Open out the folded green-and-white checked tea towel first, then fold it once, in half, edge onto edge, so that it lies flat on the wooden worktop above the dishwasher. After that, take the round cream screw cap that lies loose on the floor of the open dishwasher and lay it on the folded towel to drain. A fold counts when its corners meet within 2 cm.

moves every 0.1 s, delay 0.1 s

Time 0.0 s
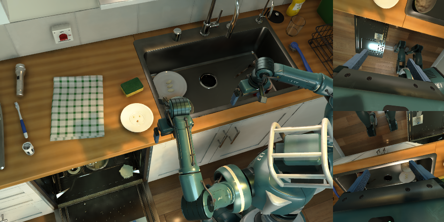C561 R604775416500600500406500467110e676735403 L527772371500600501594500533110e543743302

hold
R500498500 L500498500
R500492500e500492500 L500492500e500492500
R500484500e500483500 L500484500e500483500
R500477500e500477500 L500477500e500477500
R500473500e499477500 L500473500e501476501
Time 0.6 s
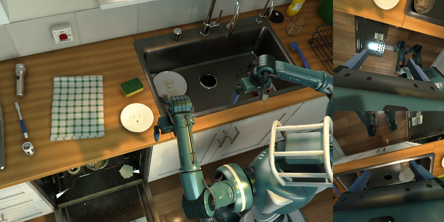C561 R604770416500600500406500467110e676731403 L527767371500600501594500533110e543740302

R500473500e499478500 L500473500e501476501
R500476500e499478500 L500476500e501478501
R500479500e500479500 L500479500e500479500
R500480500e500479500 L500480500e500479500
R500480500e500479500 L500480500e500479500
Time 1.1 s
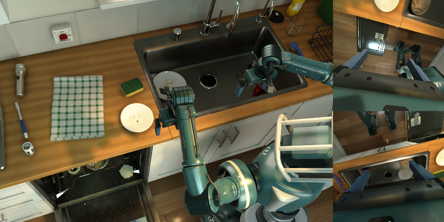C561 R604757416500600500406500467110e676720403 L527754371500600501594500533110e543727303

R500480500e500479500 L500480500e500479500
R500480500e500479500 L500480500e499479500
R500483500e501479500 L500483500e498480498
R500490500e502483501 L500490500e498486498
hold
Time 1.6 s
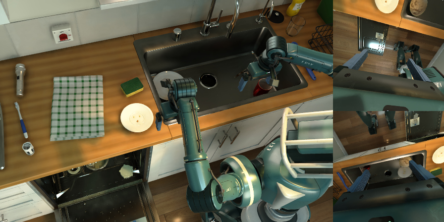C561 R604747416500600500406500467110e676709403 L527744371500600501594500533110e543717303

hold
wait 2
R500499500
hold
L496500498501499500500
L489502496503497499500
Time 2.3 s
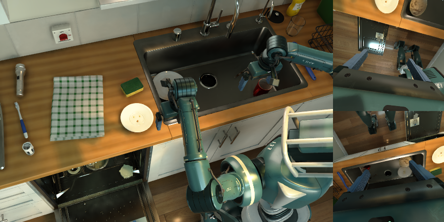C561 R604747416500600500406500467110e676707403 L527744371500600501594500533110e543715302

L481504492505495497500
L473507490507494496500
L467511488509493496500e487522482
L463517486510492495500
L459524485510491494500
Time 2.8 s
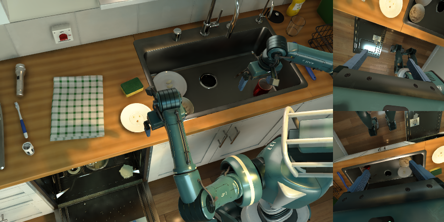C561 R604747416500600500406500467110e676707403 L517747367504599511591492541110e538723296

L457531488510491493500
L457539493509491492500e477543489
L459546499508493492500e475547495
L463553506507495492500e474548502
L469557515506497493500e475548508
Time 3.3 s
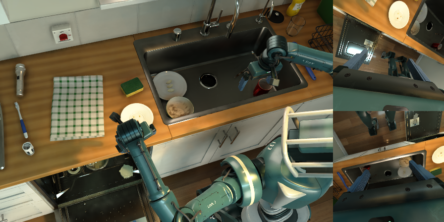C561 R604747416500600500406500467110e676707403 L495765361514594530582472551110e527744289

L477558525504499494500e476547516
L483556534502501496500e477542525
L490552542501503497500e479538531
L496546547500505500500e481531535
L501539550499507502500e485524539
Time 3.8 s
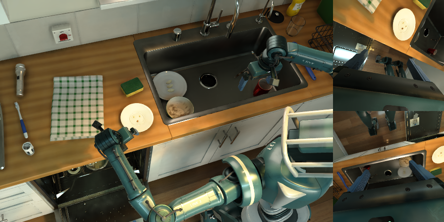C561 R604747416500600500406500467110e676707403 L483794375524590537578460549110e514767298

L504531550498508505500e488517540
Re500499501 L506524548498508506500e491510539
L507517545499508508500e493505537
Re500502500 L507509542499507509500e496499534
L506506536498506509500e499497530
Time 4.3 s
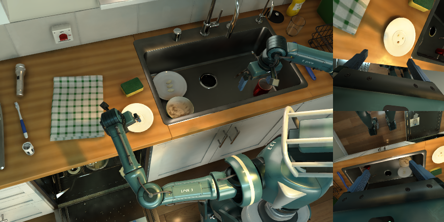C561 R604747416500600500406500467110e676707403 L484808398522592532585466540110e507775318

L504501528499505508500e500495525
Re500499500 L503501521499505507500e500495519
L502500515499503505500e501496513
L501499509500502503500e500497509
L501499504
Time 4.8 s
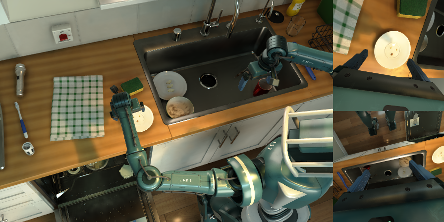C561 R604747416500600500406500467110e676707403 L486810414511596527593480531110e507773331

hold
hold
hold
L500514501
L500528503
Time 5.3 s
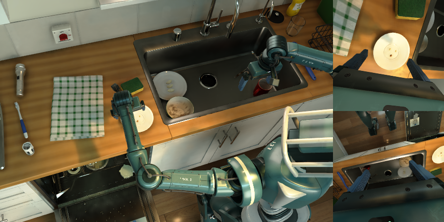C561 R604747416500600500406500467110e676707403 L486810416511596528593481530110e507772332

L501536503
L502534504
L505525504
L509516504
L514507505500499501500
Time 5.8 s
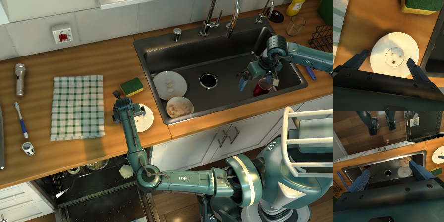C561 R604747416500600500406500467110e676707403 L488826418511596527593481530110e507776332

L518502506
L523500508
L523500507
L523500507
L523500507
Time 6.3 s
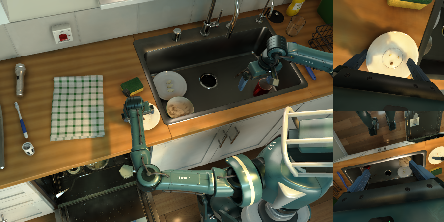C561 R604747416500600500406500467110e676707403 L498827421509596527593482531110e507776332

L521500507
L516500505
L509500503
hold
hold
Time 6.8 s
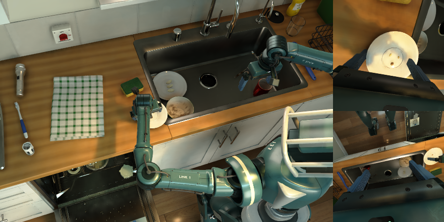C561 R604747416500600500406500467110e676707403 L506827424509596527593482531110e507777334

hold
hold
hold
hold
L496486500e499494502
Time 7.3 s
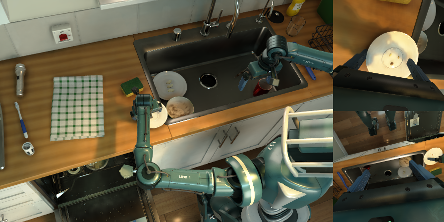C561 R604747416500600500406500467110e676707403 L506827424510596527593482531110e507777334

L493473502e500491503
L491471507502499501500e500493504
L491480512505498504500e501495505
L489490519508495507500
L489497525510494509500
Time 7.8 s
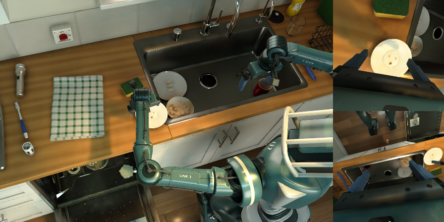C561 R604747416500600500406500467110e676707403 L501816427505595532593484532110e507774336

L489502527511493510500
L489502528512493510500
L488501528512493510500
L489501528512493510500
L489501527512493510500
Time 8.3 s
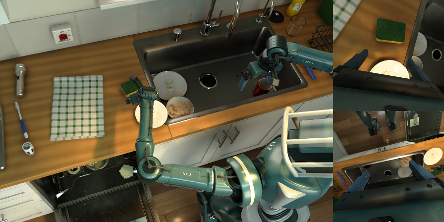C561 R604747416500600500406500467110e676707403 L495817441484586549591493542110e507775339

L489501526512493510500
L489501526511493510500
L490500525511494510500e503503514
L494500516507496506500e502501509
L498500506503499502500e501500504
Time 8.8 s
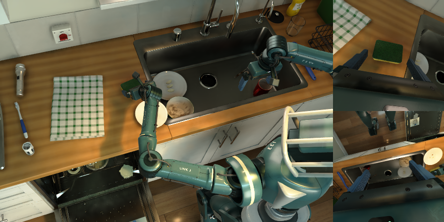C561 R604747416500600500406500467110e676707403 L490817454465572560586499551110e508777346

hold
hold
L495508506
L491516514
L490521516
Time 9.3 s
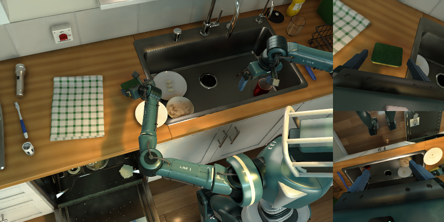C561 R604747416500600500406500467110e677706403 L488819457463570561585500552110e508778347

L492519514
L494516510
L496513507
L498508504
hold
